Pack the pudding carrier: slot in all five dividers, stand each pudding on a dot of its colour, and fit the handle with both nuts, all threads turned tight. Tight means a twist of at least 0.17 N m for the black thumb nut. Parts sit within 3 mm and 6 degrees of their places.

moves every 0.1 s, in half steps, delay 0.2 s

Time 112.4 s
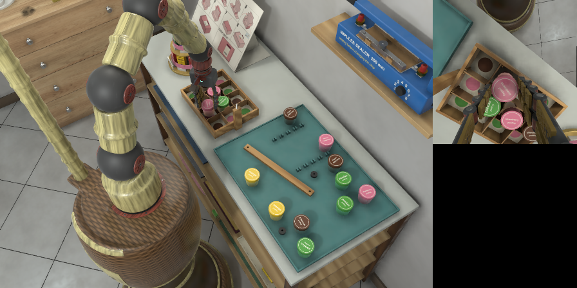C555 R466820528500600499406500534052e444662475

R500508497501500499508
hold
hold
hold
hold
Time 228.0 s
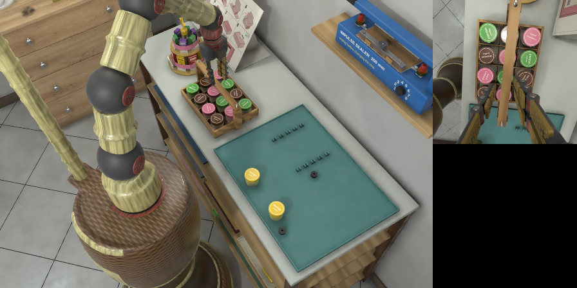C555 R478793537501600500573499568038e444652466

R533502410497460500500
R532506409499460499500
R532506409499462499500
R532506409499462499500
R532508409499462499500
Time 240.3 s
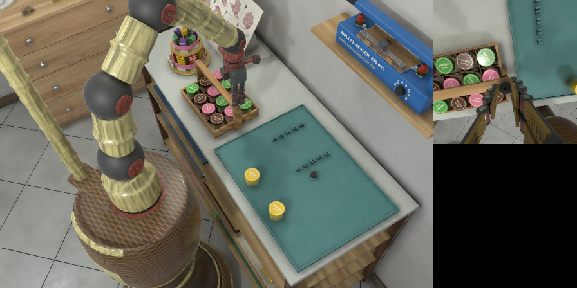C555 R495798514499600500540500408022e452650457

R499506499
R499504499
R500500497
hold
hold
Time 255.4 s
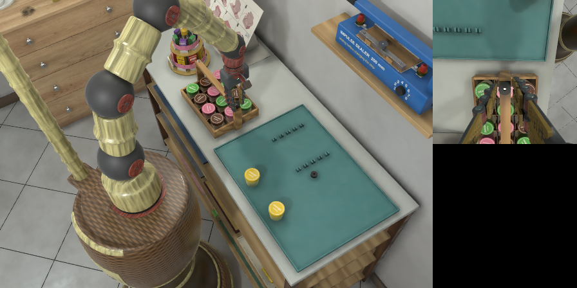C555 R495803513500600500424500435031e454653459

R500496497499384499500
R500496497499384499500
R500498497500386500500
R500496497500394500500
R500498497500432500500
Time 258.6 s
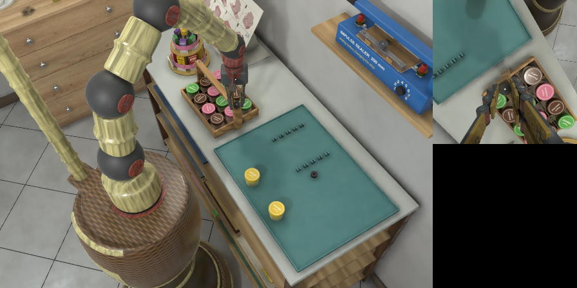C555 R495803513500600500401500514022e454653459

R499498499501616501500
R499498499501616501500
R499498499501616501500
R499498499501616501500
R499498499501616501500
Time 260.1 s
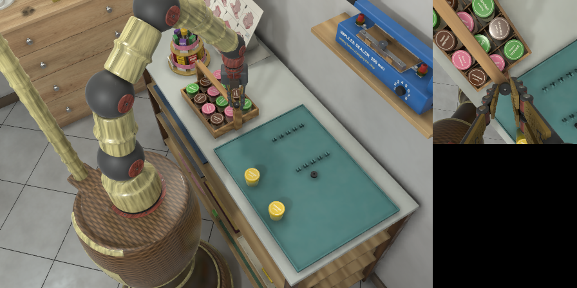C555 R495803513500600500599500487022e454653459

R500498497500504500500
hold
R499496499
hold
hold
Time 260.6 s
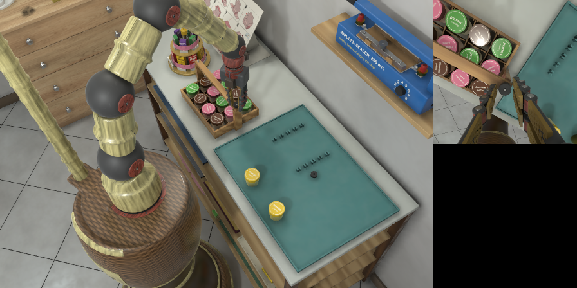C555 R495803513500600500590500457031e454653459

hold
R500496497500454500500
R500496497500408500500
R500496497500386500500
R500498497500384500500
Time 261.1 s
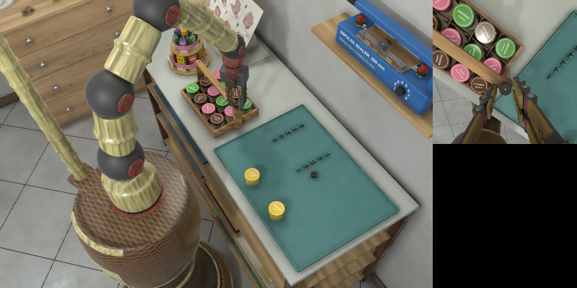C555 R494803513500600500597500478031e454653459

R500498497500384500500
R500498497500384500500
R500496497500384500500
R500496497500386500500
R500496497500386500500
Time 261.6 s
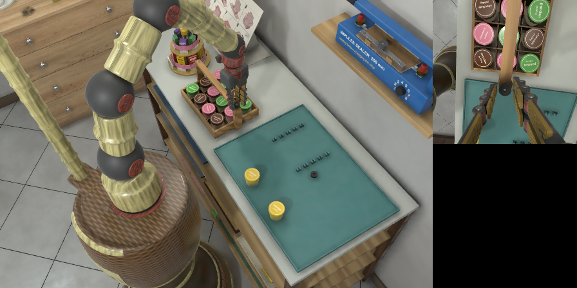C555 R494803513500600499568501573031e454653460

R500496497500384500500
R500496497500384500500
R500498497500384500500
R500498497500384500500
R500498497500386500500
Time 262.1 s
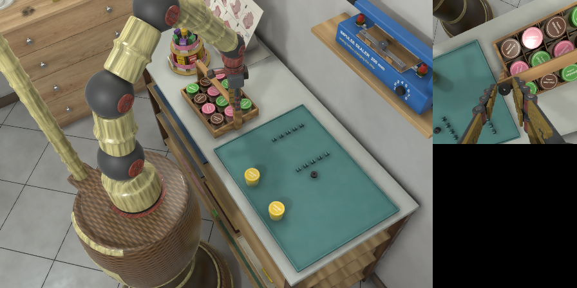C555 R494803513500600500471500596031e454653459

R500496497501386499500
R500496497501384499500
R500496497500384500500
R501496499499384499500
R501498499499384499500
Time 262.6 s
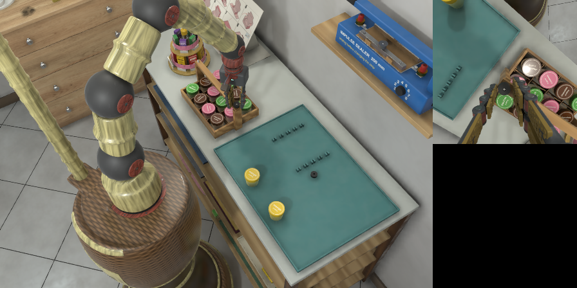C555 R494803513500600500403500523031e454653459

R500498497500384500500
R500496497500386500500
R500496497500386500500
R500496497500384500500
R500498497500384500500
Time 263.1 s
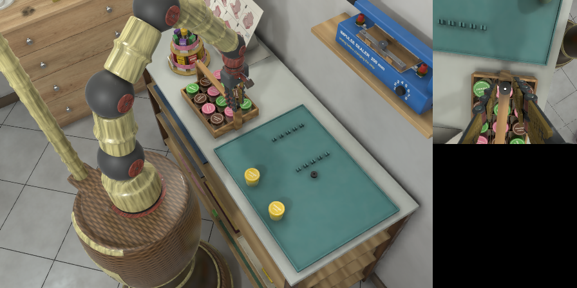C555 R495803513500600500431500428031e454653459

R500496497501384499500
R497496497501384499500
R499496496500386500500
R500498497499392499500
R501498499500430500500
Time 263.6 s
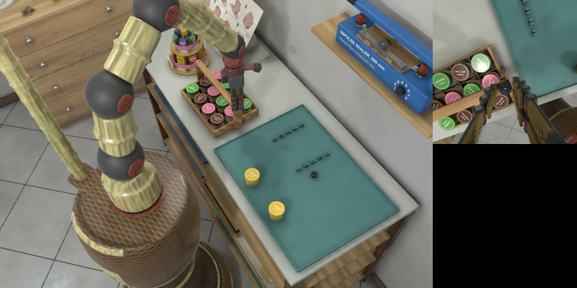C555 R494803513500600500528500404031e454653459

hold
hold
R500496497501500499469
hold
R500496497500500500500
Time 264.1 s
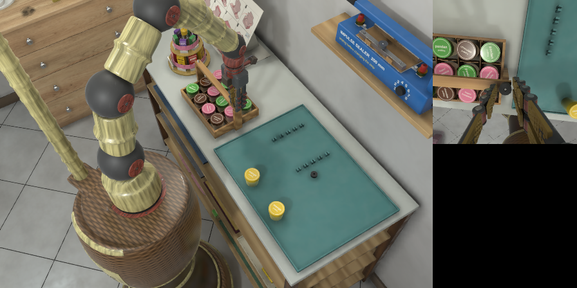C555 R495803513499600500564500423031e454653459

hold
hold
hold
hold
hold
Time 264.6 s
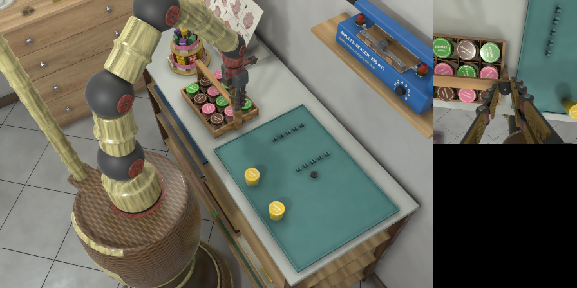C555 R495803513500600500564500424023e454653459

hold
hold
R500498497500546500500
R500498497500594500500
R499498496500614500500
R497498497501614501500
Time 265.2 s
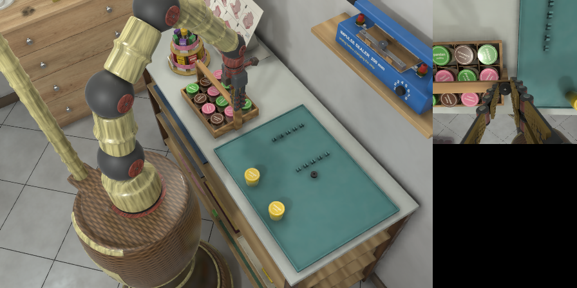C555 R495803513500600500546500411022e454653459

R497498497501616501500
R497498497501616501500
R497498497500616500500
R497498497501616501500
R499498499501616501500
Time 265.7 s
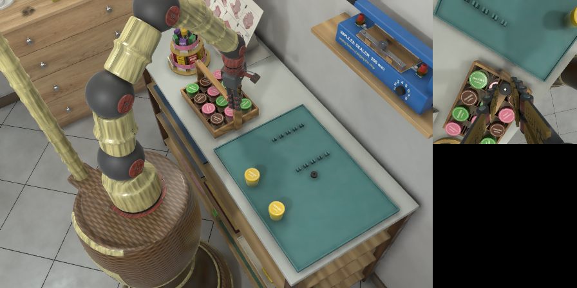C555 R495803513500600500447500415022e454653459

R499498499501616501500
R499498499501616501500
R497498500501616501500
R497498500501616501500
R497498500501616501500
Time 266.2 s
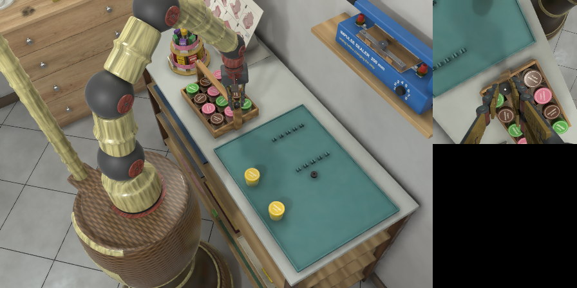C555 R495803513501600500400501504022e454653459

R497498500501614501500
R497498500501614501500
R499498499503616500500
R500498500503616500500
R500498500503616500500
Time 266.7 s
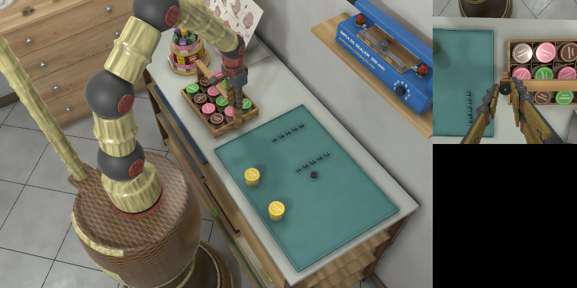C555 R495803513500600499453501588022e454653459

R500498500503616500500
R500498500503616500500
R500498500503616500500
R500498500503616500500
R500498500503616500500
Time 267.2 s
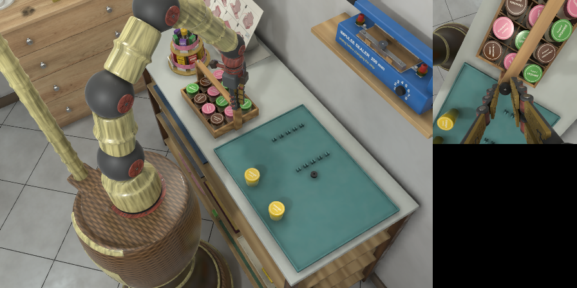C555 R495803513500600499553501585022e454653459

R500498500503616500500
R501498499500614500500
R501498499500614500500
R500498497500608500510
R500498497501570499508
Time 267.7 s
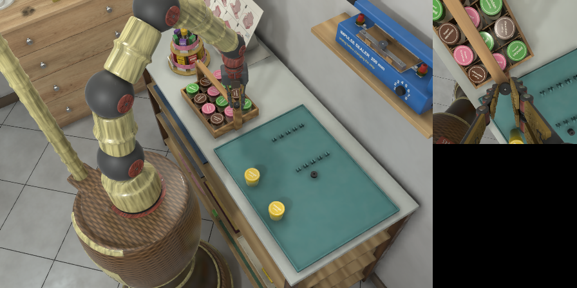C555 R494803513500600499600500498022e454653459

R500498497501528499500
hold
hold
hold
hold
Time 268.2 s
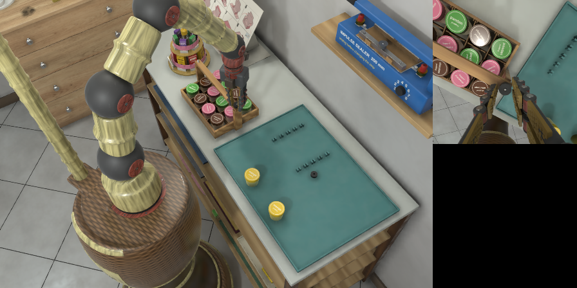C555 R495803513500600500590500457030e454653459

hold
R500496497500456500500
R500496497500410500500
R500496497500390500500
R500496497500390500500
R500496497500390500500
